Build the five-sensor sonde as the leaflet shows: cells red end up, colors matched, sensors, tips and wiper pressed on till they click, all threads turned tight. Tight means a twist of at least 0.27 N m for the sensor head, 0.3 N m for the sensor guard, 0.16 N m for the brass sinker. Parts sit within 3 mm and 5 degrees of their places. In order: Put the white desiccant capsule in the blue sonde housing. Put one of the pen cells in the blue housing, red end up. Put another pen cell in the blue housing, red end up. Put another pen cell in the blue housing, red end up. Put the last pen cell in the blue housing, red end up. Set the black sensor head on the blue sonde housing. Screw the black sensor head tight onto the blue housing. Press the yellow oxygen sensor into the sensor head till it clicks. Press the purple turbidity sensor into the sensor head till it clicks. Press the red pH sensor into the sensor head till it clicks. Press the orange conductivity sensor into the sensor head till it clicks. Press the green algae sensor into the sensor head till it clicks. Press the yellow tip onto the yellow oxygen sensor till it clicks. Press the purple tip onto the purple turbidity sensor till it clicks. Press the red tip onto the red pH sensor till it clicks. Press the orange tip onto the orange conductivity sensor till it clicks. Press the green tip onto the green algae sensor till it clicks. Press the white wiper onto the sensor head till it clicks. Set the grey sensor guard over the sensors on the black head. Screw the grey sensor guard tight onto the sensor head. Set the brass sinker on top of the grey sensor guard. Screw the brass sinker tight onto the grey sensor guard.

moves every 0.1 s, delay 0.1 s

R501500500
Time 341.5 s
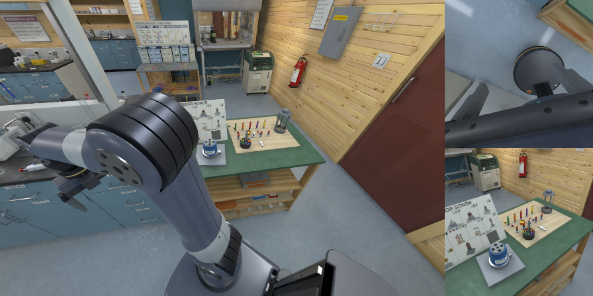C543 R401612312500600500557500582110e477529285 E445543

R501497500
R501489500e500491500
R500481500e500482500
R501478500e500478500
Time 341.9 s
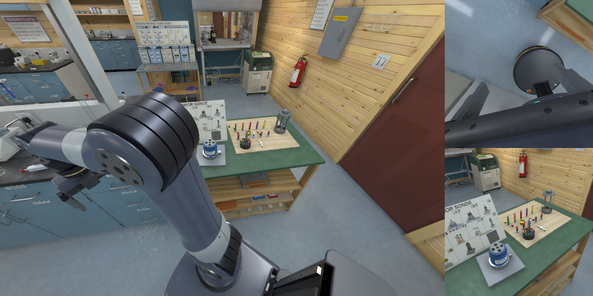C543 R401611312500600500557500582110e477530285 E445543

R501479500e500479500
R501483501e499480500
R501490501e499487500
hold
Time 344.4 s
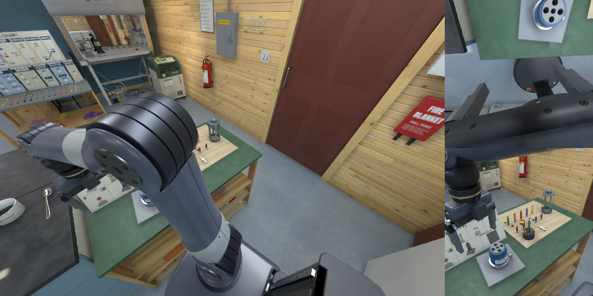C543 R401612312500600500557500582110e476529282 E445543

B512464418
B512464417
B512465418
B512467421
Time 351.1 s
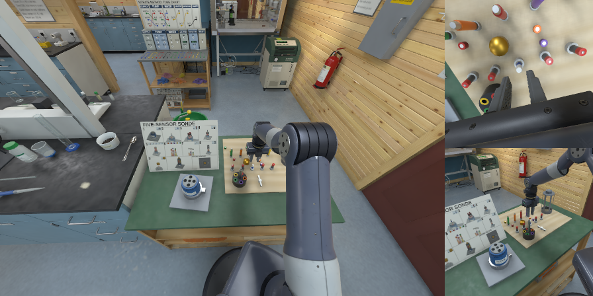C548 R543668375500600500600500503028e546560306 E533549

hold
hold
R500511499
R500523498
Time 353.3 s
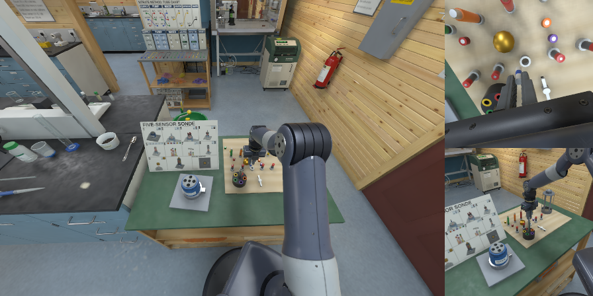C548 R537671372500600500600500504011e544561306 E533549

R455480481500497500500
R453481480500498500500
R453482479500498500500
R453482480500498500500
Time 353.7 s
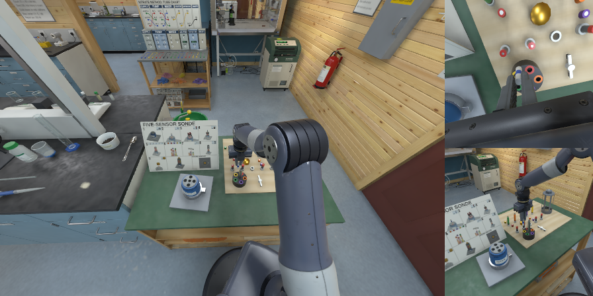C548 R517662364500600500600499508011e534554299 E533549

R453482480500497501500
R454483480
R453482480500498500500
R453482481500497500500
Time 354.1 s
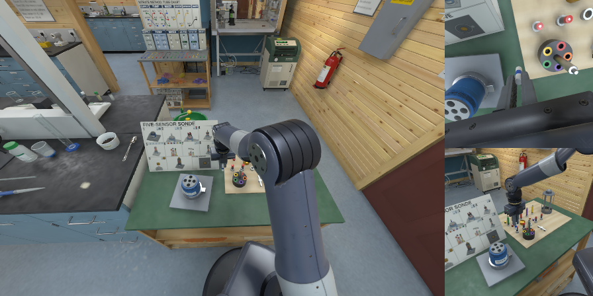C548 R496654355500600501599500511011e525549291 E533549

R453482480
R455482481500498501500
R454483481500497500500
R454485481499498500500
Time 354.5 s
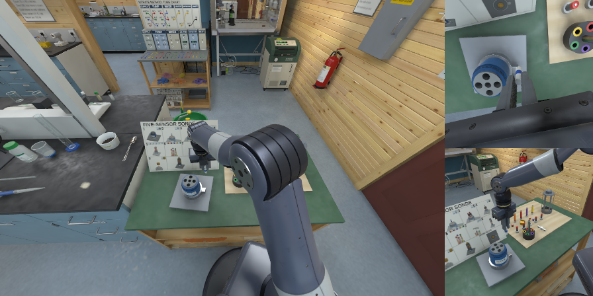C548 R475646347500600501599500515011e517547285 E533549

R455490481499498500500
R468503486500498501500
R483515492
R493513496
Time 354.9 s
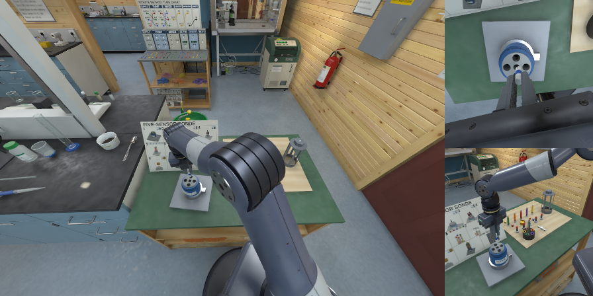C548 R459645340500600500598500518011e509549282 E533549

R499505498
hold
R501499500
hold
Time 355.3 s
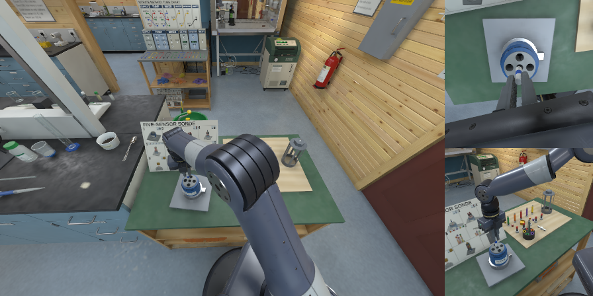C548 R458648339500600500598500518011e507550282 E533549

hold
hold
hold
R501500500
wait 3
R502500499
R502503498
R502504498
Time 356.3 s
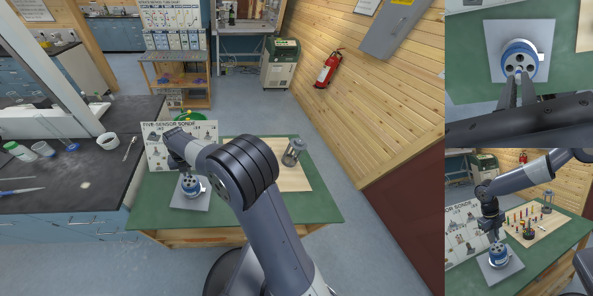C548 R458648340500600500598500518011e507551283 E533549

R501505498
R501505498
R501505498
R501505498
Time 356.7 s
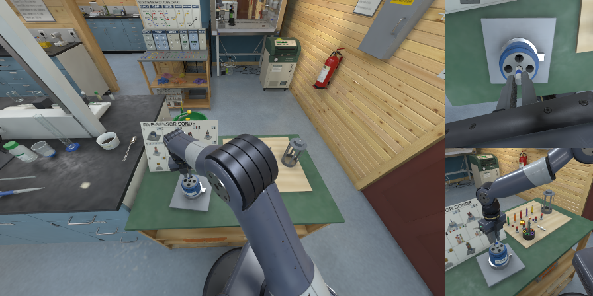C548 R458651339500600500598500518011e507551283 E533549

R501505499
R501505499
R501505499
R501505500
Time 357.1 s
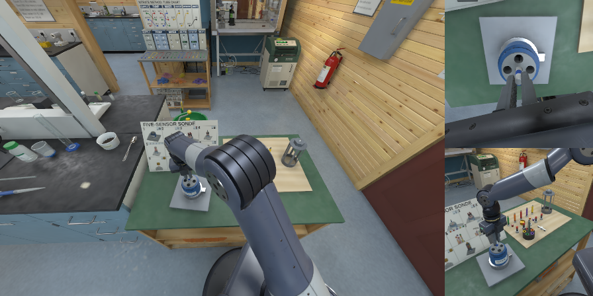C548 R458653339500600500598500518011e506552284 E533549

R501504500
R501504500
R501505500
R501505500
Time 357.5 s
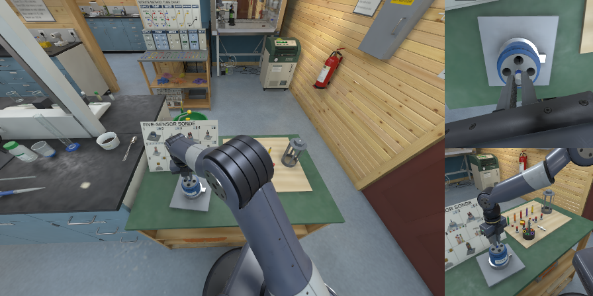C548 R458655339500600500598500518011e506553284 E533549

R501505499
R501505499
R501506499
R501505500
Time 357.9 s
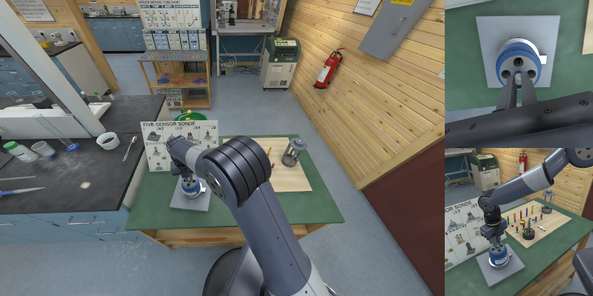C548 R458658339500600500598500518011e505554285 E533549

R501505500
R501505500
R501505499
hold
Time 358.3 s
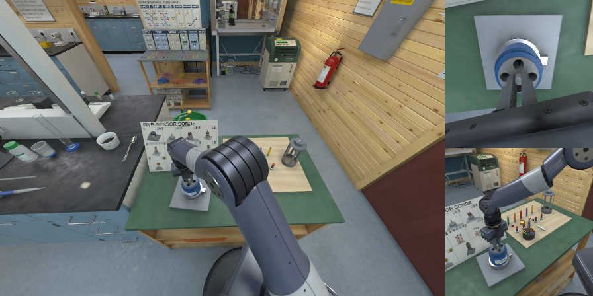C548 R458661339500600500598500518011e505555286 E533549

hold
R501500499500500500510
hold
R501499500
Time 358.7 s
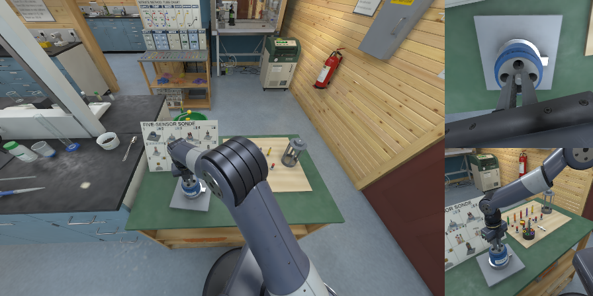C548 R458661339500600500598500518016e504555286 E533549

hold
hold
hold
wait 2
R500487499
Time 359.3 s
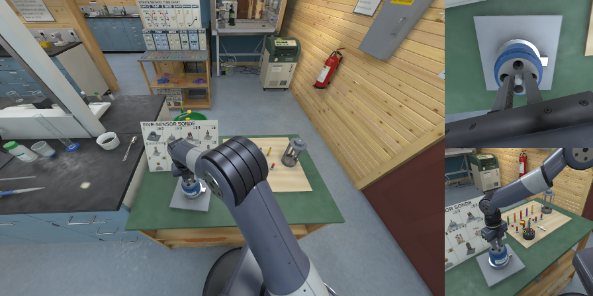C548 R458661339500600500598500518021e505555286 E533549

R502475500500500500509
R510470502
R520471505
R534480510
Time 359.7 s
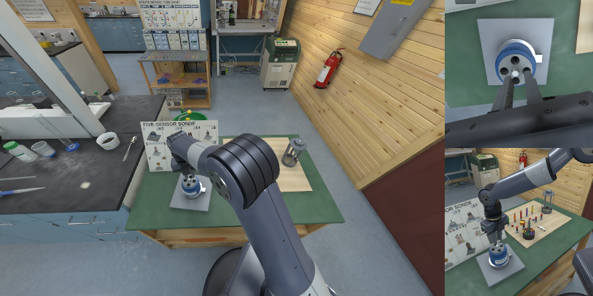C548 R461651340500600500598500518021e508551283 E533549

R545491514
R551498516
R551502515
R551505515
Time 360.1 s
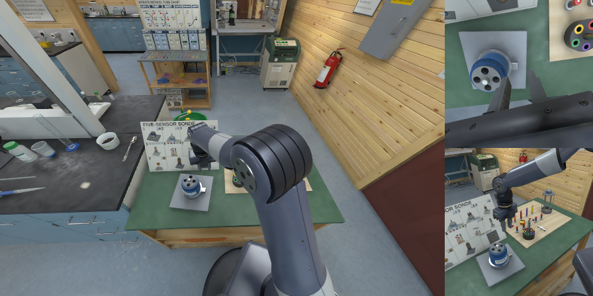C548 R481647346499600500598501518030e517546284 E533549

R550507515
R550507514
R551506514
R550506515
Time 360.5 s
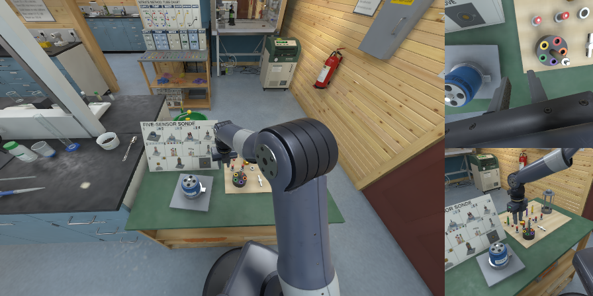C548 R503650353499600500598501518030e527545287 E533549

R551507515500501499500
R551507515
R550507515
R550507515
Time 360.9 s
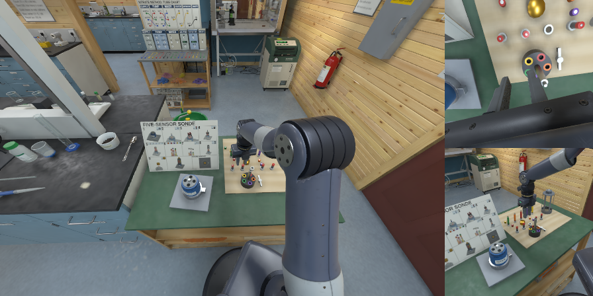C548 R525654360500600500599500517030e537546292 E533549

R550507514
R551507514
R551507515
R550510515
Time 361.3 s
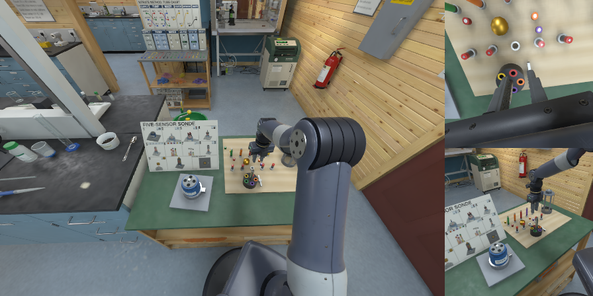C548 R547657367500600500598500517030e547550297 E533549

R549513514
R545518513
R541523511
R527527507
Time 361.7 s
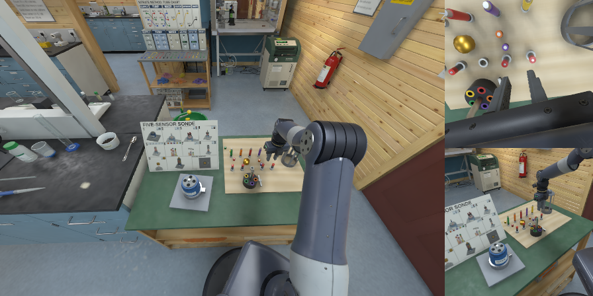C548 R568664374500600500598500517030e557558303 E533549

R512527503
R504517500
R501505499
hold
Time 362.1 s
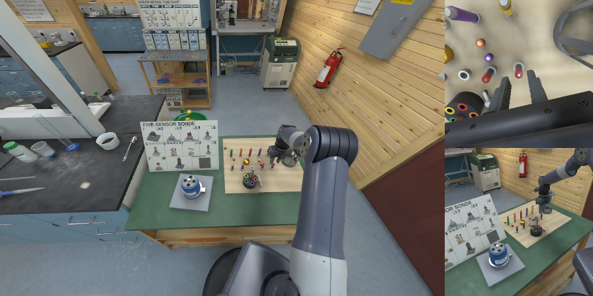C548 R573674376500600500598500517030e562565308 E533549

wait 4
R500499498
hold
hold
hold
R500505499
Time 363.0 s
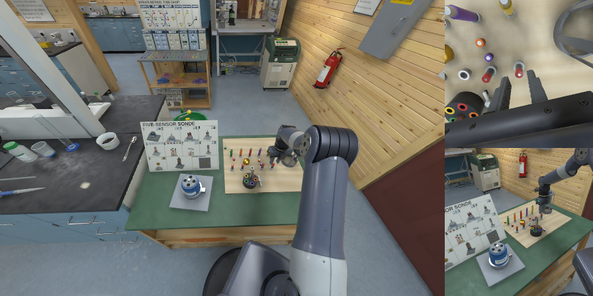C548 R573674376500600500599500517030e561565308 E533549

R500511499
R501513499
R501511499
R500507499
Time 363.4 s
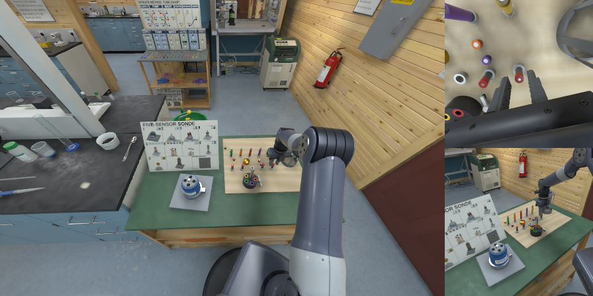C548 R573679376500600500599500517030e562567310 E533549

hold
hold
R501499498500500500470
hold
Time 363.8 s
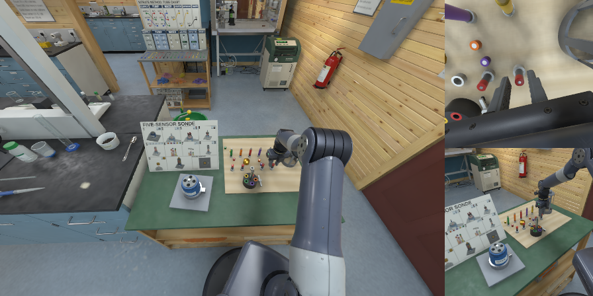C548 R573680376500600500599500517030e562569310 E533549

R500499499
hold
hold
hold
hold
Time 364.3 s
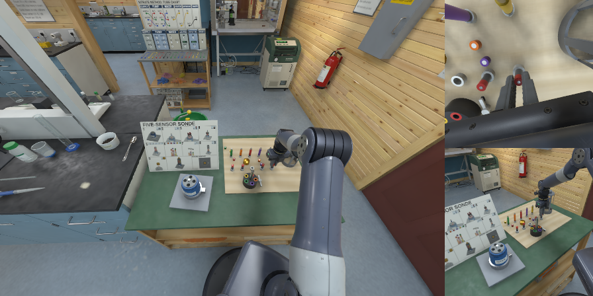C548 R573680376500600500599500517013e562569311 E533549

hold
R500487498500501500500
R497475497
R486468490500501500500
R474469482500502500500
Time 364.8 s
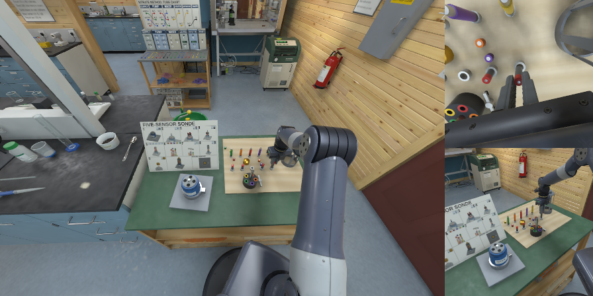C548 R571673375500600500599500516013e561566308 E533549

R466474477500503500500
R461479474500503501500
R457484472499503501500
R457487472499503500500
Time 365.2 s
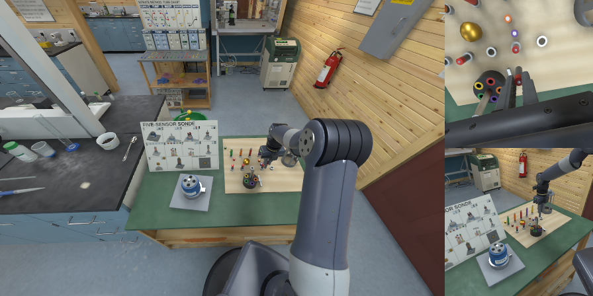C548 R556663365500600500599500512013e553553300 E533549

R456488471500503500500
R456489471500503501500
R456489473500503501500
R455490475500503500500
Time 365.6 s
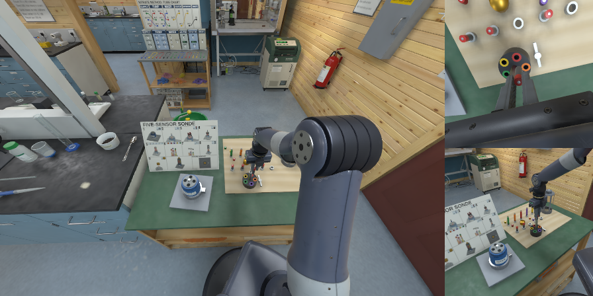C548 R536658353500600500600500507013e544545290 E533549

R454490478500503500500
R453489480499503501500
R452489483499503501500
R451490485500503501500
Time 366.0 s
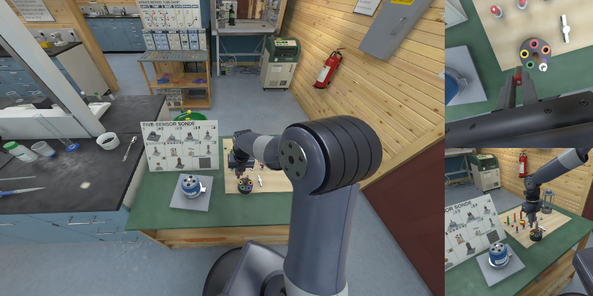C548 R516653343500600500600500502013e535540283 E533549

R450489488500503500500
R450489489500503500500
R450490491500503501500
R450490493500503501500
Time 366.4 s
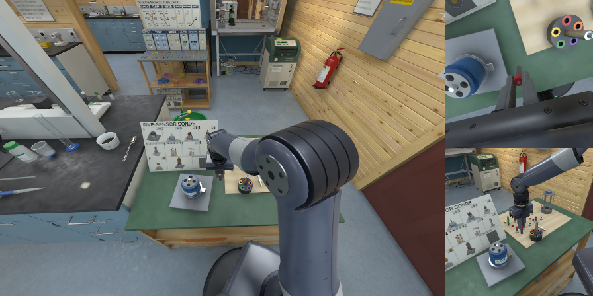C548 R493649338501600500600499498013e526540279 E533549

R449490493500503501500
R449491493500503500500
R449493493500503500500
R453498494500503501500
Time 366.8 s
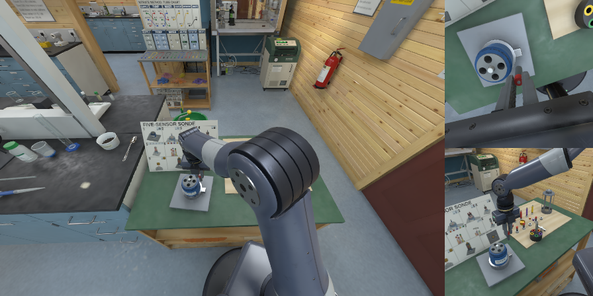C548 R470645335501600500600499493013e516543278 E533549

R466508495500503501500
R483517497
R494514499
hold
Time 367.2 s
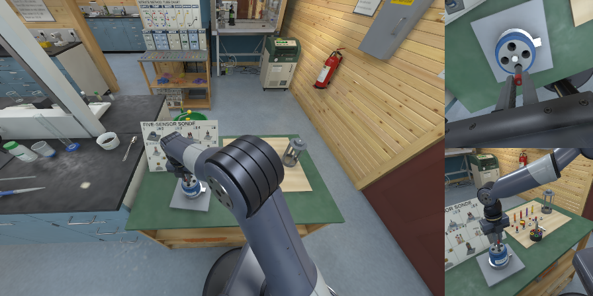C548 R458650333501600499599499490013e507548280 E533549

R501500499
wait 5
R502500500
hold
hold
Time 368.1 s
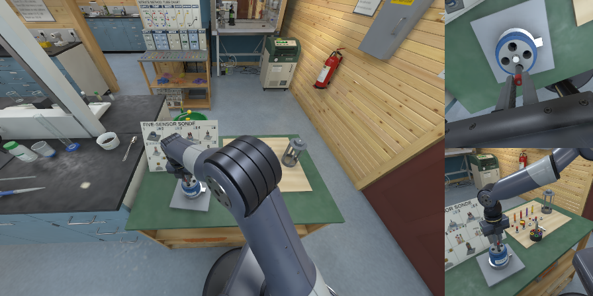C548 R458650333500600500599500490013e507549280 E533549

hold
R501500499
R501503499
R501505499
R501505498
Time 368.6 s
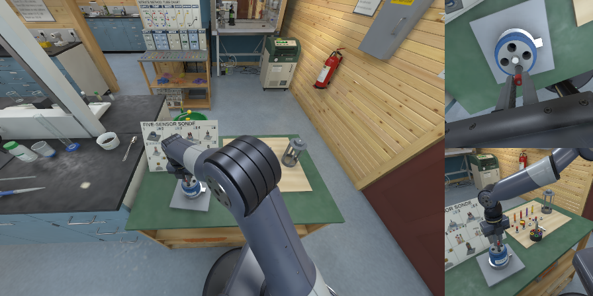C548 R458651333500600499599500490013e507549280 E533549

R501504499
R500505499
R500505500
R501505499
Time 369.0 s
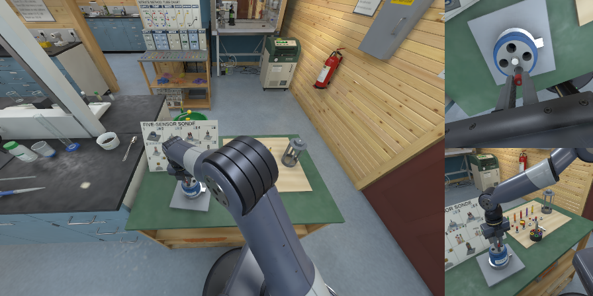C548 R458654333500600499599500490013e506550281 E533549

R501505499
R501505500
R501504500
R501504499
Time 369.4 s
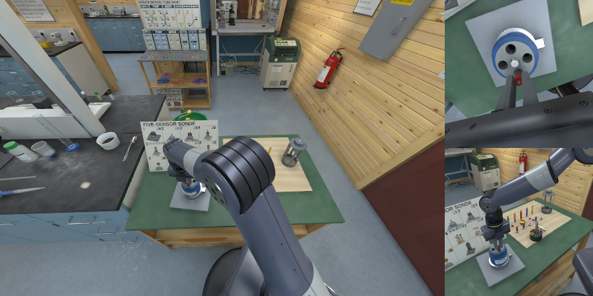C548 R458656333500600499599500490013e505551282 E533549

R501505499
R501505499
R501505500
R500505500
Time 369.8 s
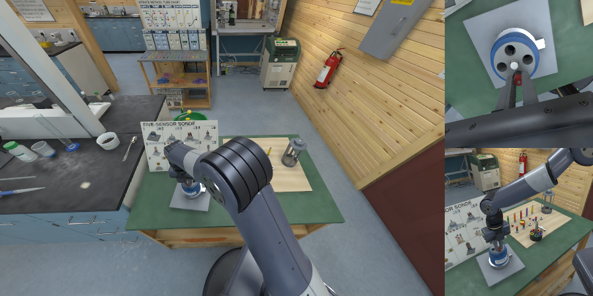C548 R458659333500600499599500490013e505552282 E533549

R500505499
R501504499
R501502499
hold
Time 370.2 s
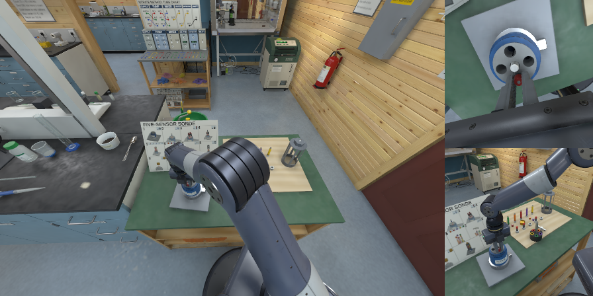C548 R458661333500600500599500490013e504553283 E533549

hold
R501500500500500500510
R501500500500500500508
hold
R501499499
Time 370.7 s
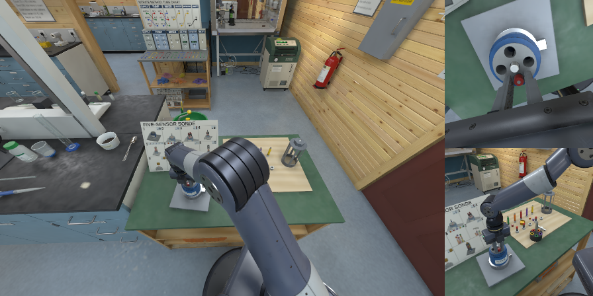C548 R458661333500600499599500490021e504553283 E533549

hold
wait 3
R501487500
R502476500500500500509
R509470503
